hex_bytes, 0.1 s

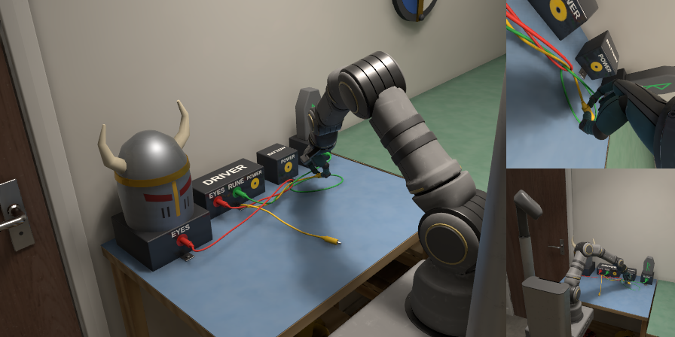R 133 612 1184, 32 95 6, -43 9 90, 3, tips 14 27 90, 17 48 92, 6 37 53. Base. Camera 655, -3 44 90, 100 7 0

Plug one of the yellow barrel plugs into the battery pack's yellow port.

8057FD7E07D77CC735FE8800800800800800800800800800800800800
